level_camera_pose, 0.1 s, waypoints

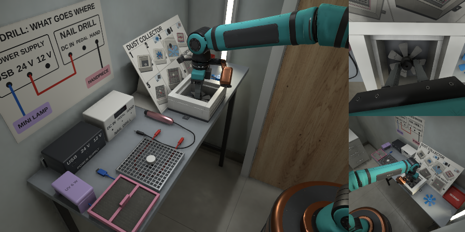R 96 566 860, 0 100 0, 26 0 97, 35. Camera 621, -1 63 78, 100 1 0
R524642465500600500526500597035

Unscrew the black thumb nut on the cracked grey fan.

R524641465500600500523500597000
